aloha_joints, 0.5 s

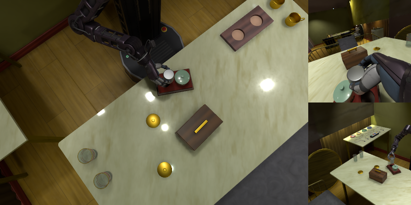R joints -30 38 1 137 9 -42 93, 382 -194 156, 50 63 -60, 79 -62 0, 44, tips 13 10 104, 18 66 105, 3 67 105, -10 62 102, -23 72 92. Torso joints 667. Base. Camera 581 -416 1043, -15 11 -98, 62 78 -1
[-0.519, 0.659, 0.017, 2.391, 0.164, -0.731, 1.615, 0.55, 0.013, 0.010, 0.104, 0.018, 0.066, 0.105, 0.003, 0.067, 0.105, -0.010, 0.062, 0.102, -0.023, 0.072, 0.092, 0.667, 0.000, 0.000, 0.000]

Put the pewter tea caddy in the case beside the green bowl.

[-0.577, 0.594, -0.014, 2.232, 0.084, -0.531, 1.599, 0.36, 0.013, 0.027, 0.102, 0.018, 0.057, 0.104, 0.003, 0.062, 0.104, -0.010, 0.060, 0.101, -0.023, 0.072, 0.092, 0.667, 0.000, 0.000, 0.000]
